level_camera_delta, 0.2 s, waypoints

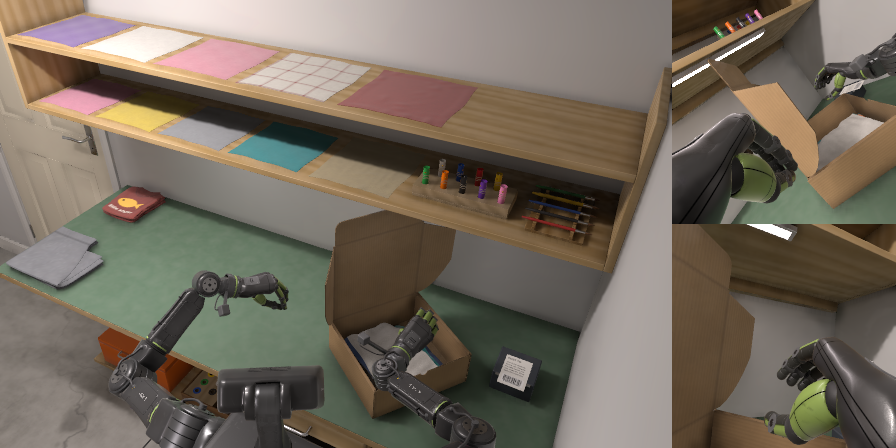R 227 1157 1159, 21 47 86, 64 -73 24, 39, tips 14 20 125, 21 74 125, 4 74 125, -13 75 121, -27 76 109. L -149 1103 1161, 49 86 14, -82 51 -26, 0, tips 14 -42 123, 22 -51 125, 4 -51 125, -13 -51 122, -28 -53 110. Base. Camera 1384, 0 58 82, 100 0 0

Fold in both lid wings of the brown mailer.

R520496513514501501499t500501500m500500500r500500500l500499500 L500500500t500497499i499502499m500501500r500500500l500499500 B500500500
